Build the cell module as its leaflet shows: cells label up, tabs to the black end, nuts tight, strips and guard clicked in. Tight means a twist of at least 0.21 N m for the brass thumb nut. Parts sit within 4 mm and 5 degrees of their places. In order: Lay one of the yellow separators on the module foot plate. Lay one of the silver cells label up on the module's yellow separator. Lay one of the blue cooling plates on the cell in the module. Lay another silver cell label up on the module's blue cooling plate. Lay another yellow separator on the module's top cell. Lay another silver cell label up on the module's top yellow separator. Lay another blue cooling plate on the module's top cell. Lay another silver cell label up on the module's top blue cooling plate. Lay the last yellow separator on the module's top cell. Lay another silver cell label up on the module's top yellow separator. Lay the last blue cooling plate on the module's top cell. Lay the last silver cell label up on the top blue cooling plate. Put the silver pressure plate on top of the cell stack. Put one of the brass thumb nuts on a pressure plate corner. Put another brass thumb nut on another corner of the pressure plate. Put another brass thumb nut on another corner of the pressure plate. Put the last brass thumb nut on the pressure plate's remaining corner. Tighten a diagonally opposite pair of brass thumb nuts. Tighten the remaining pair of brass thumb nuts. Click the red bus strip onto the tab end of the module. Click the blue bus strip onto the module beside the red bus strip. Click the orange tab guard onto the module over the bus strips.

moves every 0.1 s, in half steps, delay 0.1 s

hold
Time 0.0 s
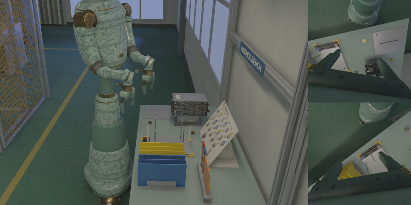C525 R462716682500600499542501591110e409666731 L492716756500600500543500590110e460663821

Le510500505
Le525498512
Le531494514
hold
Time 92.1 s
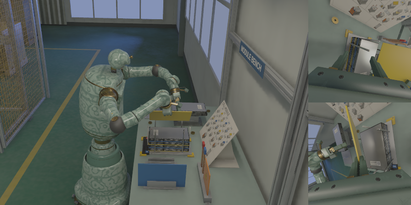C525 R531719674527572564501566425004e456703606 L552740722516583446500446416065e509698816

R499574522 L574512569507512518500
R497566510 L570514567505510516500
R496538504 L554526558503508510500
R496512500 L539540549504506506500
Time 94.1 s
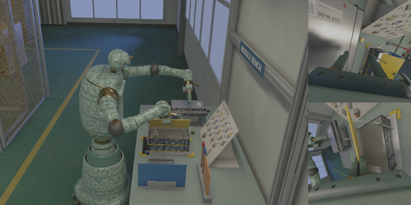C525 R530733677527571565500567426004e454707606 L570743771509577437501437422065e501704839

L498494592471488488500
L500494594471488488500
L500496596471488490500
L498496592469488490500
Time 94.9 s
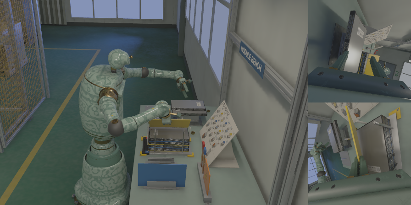C525 R530733677527571565500567426004e454707606 L569746808531535412500407463065e480721860

L501558512454498499500
L500550504460500499500
L498530502478500501500
hold
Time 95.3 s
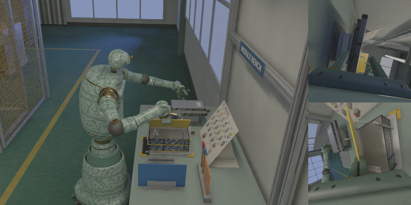C525 R531733677527571565500567426004e454707606 L569756810532509406500401490065e482732853

L498500498498500500500
hold
hold
hold
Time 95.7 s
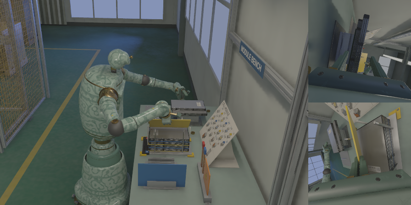C525 R531733677527571565500567426004e454707606 L569756810532508406500400491065e482732852

hold
Re500488500
Re496480498
Re496476498
Re496478498
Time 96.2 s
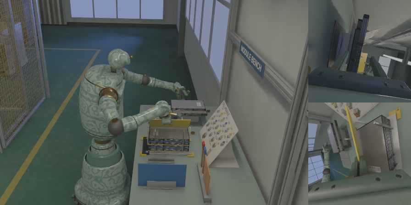C525 R530733677527571565500567426004e454703606 L569756809532508406500400491065e482732852

Re500480500
Re500480500
hold
Re496482498
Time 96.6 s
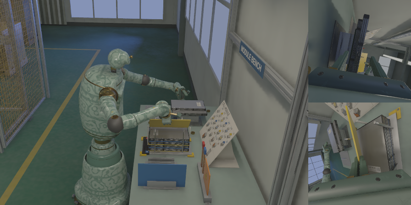C525 R531733677527571565500567426004e453699606 L569756809532509406500400491065e482732852

Re500474500
hold
Re500484500
hold
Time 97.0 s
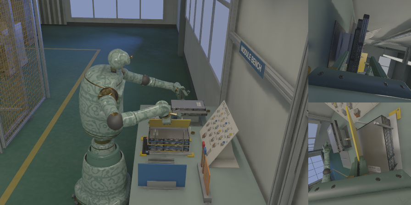C525 R530733677527571565500567426004e453695606 L569756810532509406500400491065e482732852

hold
hold
R500496500500500500500
R498496500
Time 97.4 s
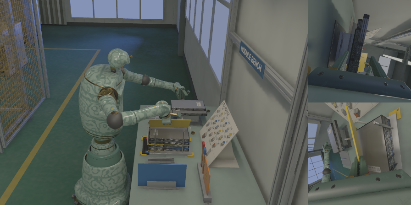C525 R530733677527571565500567426004e453694606 L569756809532509406500400491065e483732852

R498498504 L500498496
R499504514 L503500484496500500500
R499510522 L508502470492498499500
R498512526500500500500 L508502466490498501500
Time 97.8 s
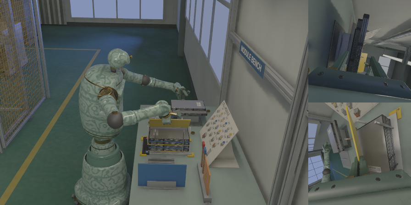C525 R531734679527571565500567426004e454694606 L570756807532507406500400493065e483733850

R496508524 L506502466492498501500
R497502512 L506502466492498499500
L506502470492498499500
R498498500 L503500484
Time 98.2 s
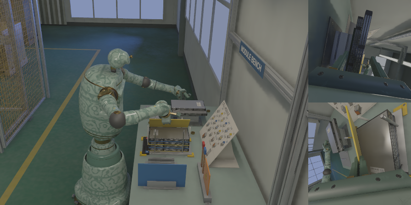C525 R530736683527572564500567426004e456694607 L572757800534500406500400500065e484736846

L500498496498500500500
hold
hold
hold
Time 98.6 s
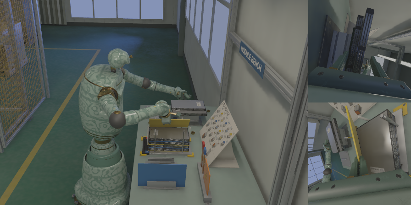C525 R530736683527572564500567426004e456694607 L572757798534499406500400501065e485736846

hold
L498500500
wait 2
R500498500500500500530 L500500500500500500460
L500500500500500500460
L498498500500500500460
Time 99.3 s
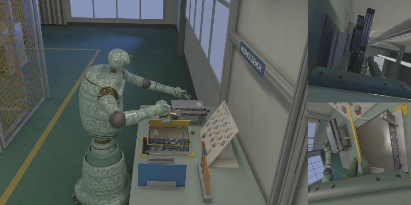C525 R530736683527572564500567425034e456694607 L573758798534499406500400501025e485737846

L498498500500500500475
hold
R497514492496502500500
R497536480490500501500 L498498500
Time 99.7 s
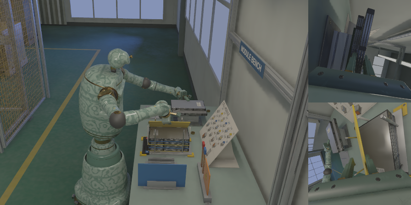C525 R530737682527572563500566425034e456695607 L573757798534500406500400500020e485736846

R498548476486500501500 L494480498502500498500
R498554476486500501500 L490456495506500498500
R497554478486500499500 L481426491514502499500
R497556478486500499500e506498500 L465404484520502497500
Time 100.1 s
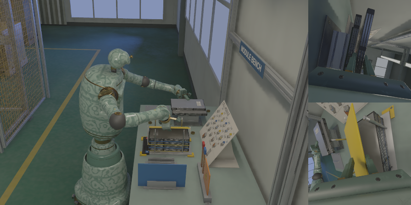C525 R531748677526579556500558418034e456696606 L571751797535510407501401490020e480732853

R496544476488500499500e502498500 L455392479524504496500
R496526474 L455394479528508496500
R496514474496500500500 L459396479531512492500
R498508476 L461408477533516490500
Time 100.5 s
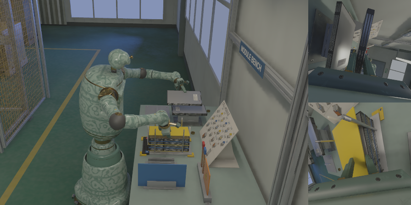C525 R530756671527582551500553415034e455697606 L562732793531535412498407462020e476716864

R497492480 L463416480535520488500
R497472480 L467422480537524486500
R497444478 L469426480537526486500
R498420476 L471430480537528484500
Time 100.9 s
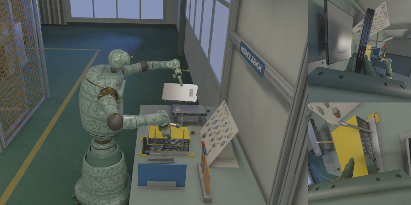C525 R530750667527582551500552415034e452696605 L555718789519562424481426435020e482702862

R491424455494500500500 L471432482537528484500
R485444425486500501500 L471432484537528486500
R482464403482500501500 L473432484535526486500
R479478392480500501500 L479438485533522486500
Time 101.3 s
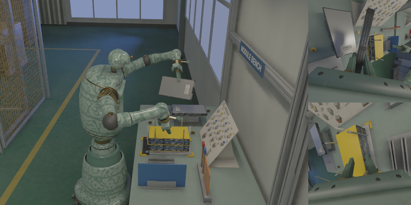C525 R528737652527586543500545411034e445696604 L550706786511583445459454421020e488686855

R477484390478500501500 L485456491521514491500
R479484388476500500500 L492474495
R479482390476500502500
R479482390476500502500
